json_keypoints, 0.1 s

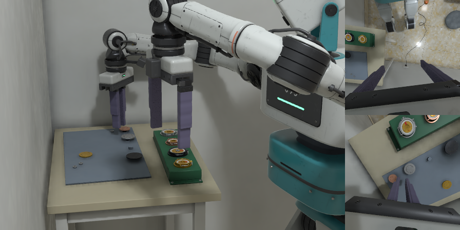R 354 -589 846, -1 1 -100, 77 64 0, 19. L 440 -16 1013, 0 0 -100, 0 100 0, 128. Base. Camera 902 1015 1414, -39 -87 -31, -91 42 -1
{"right": {"points": [354.8, -591.0, 966.3, 338.7, -601.8, 846.3, 369.1, -576.7, 846.4]}, "left": {"points": [440.3, -15.7, 1133.1, 440.3, 58.1, 1013.0, 440.5, -89.9, 1013.2]}, "base": [0.0, 0.0, 0.000]}

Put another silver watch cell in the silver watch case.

{"right": {"points": [362.3, -621.9, 962.4, 346.5, -633.3, 842.4, 377.7, -609.5, 842.4]}, "left": {"points": [440.3, -15.7, 1133.1, 440.2, 58.2, 1013.0, 440.5, -89.8, 1013.1]}}
